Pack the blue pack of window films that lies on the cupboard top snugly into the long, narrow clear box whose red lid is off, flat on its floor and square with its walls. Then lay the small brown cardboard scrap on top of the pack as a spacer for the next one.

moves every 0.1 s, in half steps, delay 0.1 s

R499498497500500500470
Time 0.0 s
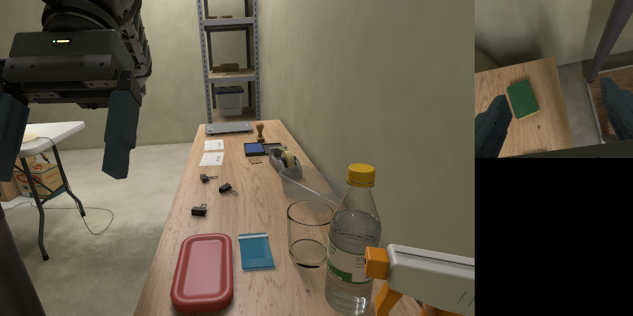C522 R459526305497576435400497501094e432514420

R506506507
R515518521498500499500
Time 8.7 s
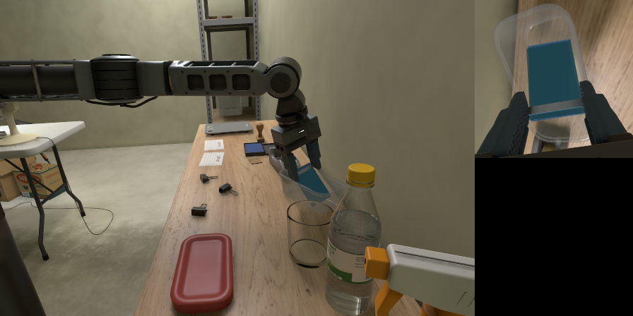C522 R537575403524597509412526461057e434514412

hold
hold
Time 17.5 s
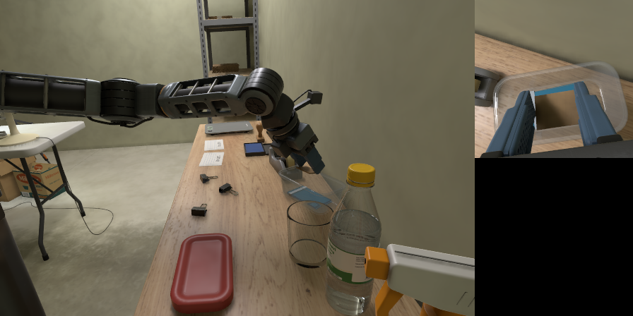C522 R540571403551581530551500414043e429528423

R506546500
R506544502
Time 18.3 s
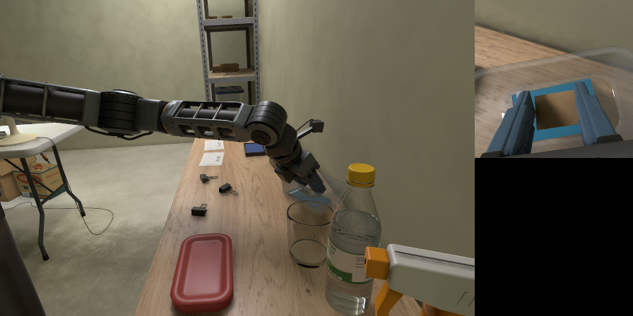C522 R542587404550581530551500414043e429534419

hold
hold
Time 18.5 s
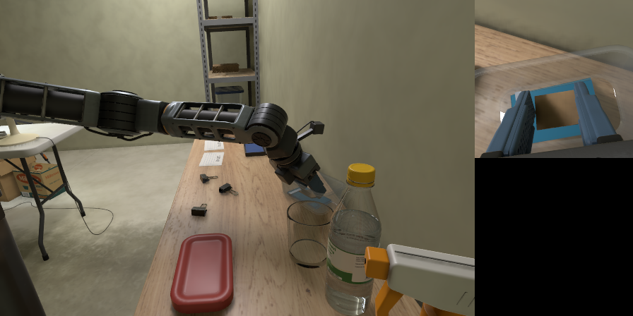C522 R542587404550581530551500414043e429535418

hold
hold
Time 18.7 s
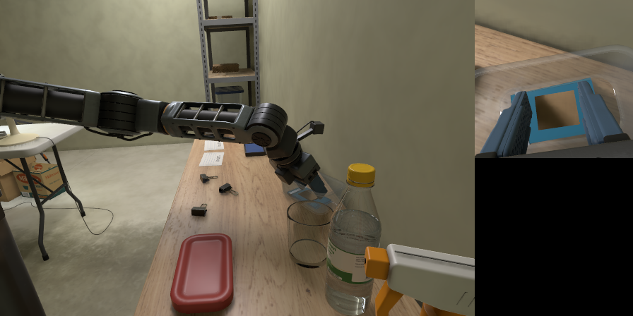C522 R542587404550581530551500414050e429535418

hold
R495476496
R490454492
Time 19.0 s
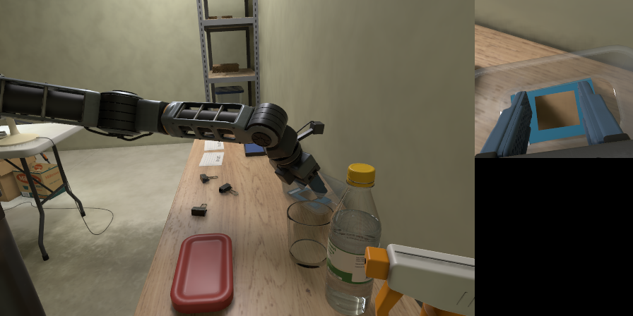C522 R542587404550581530551500414050e429535418

R482432491
R472422489503500499500
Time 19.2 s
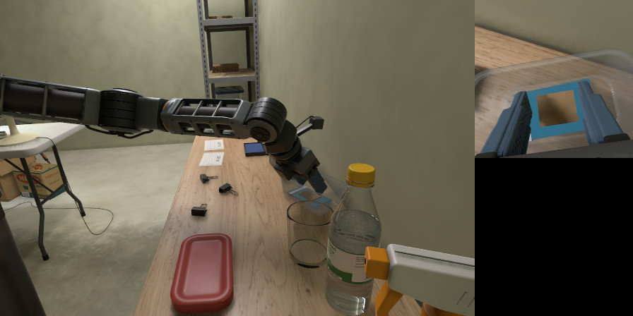C522 R542583404550581530551500414050e429533420

R456414486505500493500
R439416479506500490520e478498558
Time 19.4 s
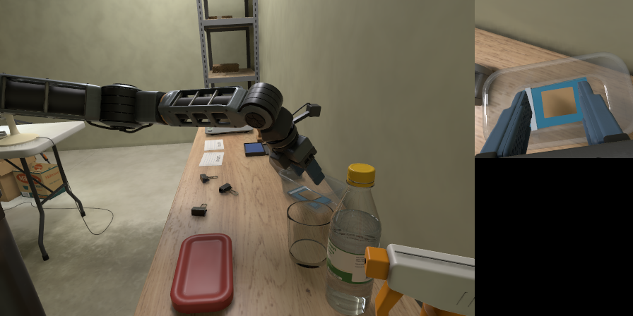C522 R539575403551581530551500414050e428531424

R428422479509500484500e476490564
R427432477512500481500e477474562
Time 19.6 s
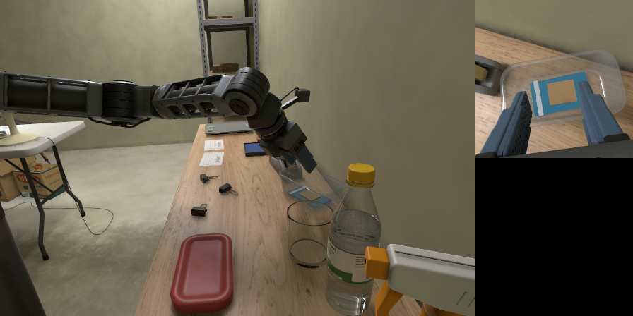C522 R531564400555577532551500414050e425529434

R440444482512500481500e486464546
R457456484510500487500e492458531
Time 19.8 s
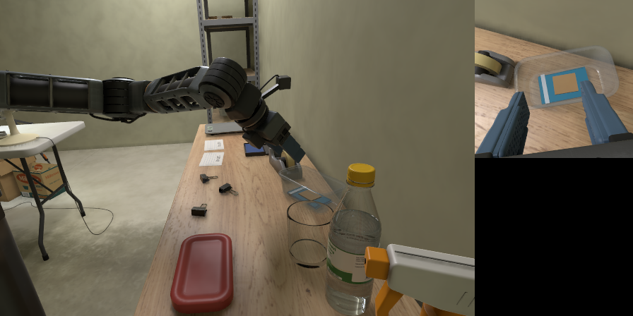C522 R525559399560572535551500414060e424527437

R477474493505498493500e499468513
hold
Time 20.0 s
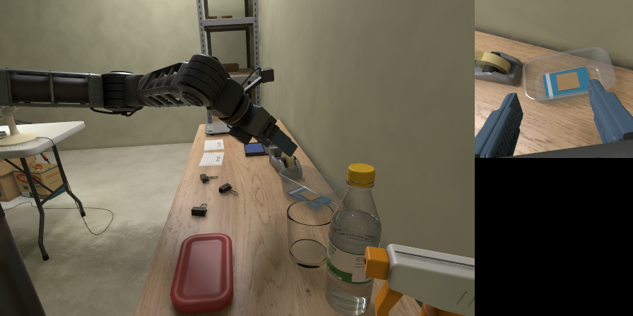C522 R520554398564567537551500414070e423523441

hold
R499496497
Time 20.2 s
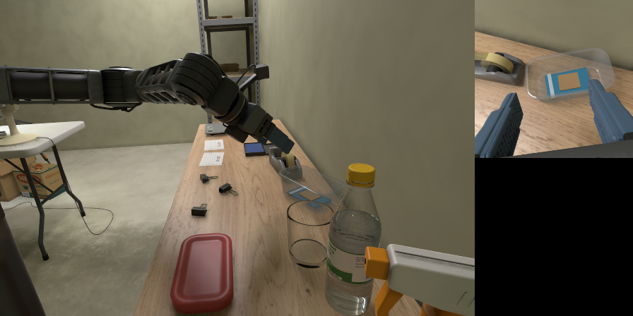C522 R519554397564567538551500414070e423522441

hold
hold
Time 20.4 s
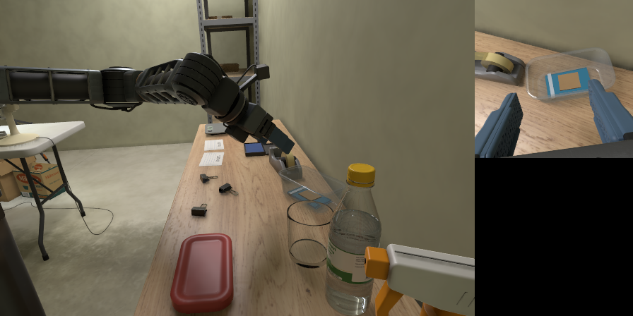C522 R520554397564567538551500414070e423522441

hold
hold
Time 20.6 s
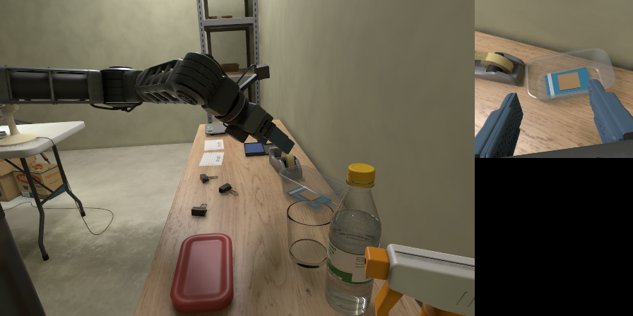C522 R520554397564567538551500414070e423522441

hold
hold
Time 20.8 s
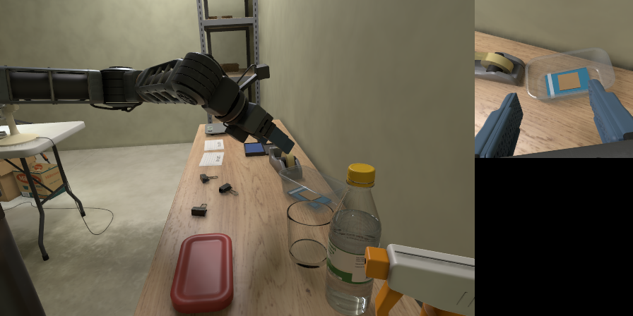C522 R520554397564567538551500414070e423522441

hold
hold
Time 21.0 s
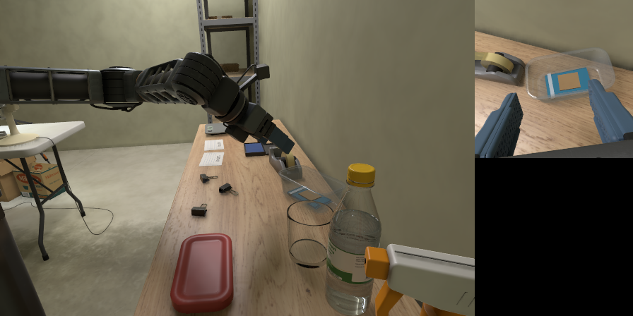C522 R520554397564567538551500414070e423522441

done
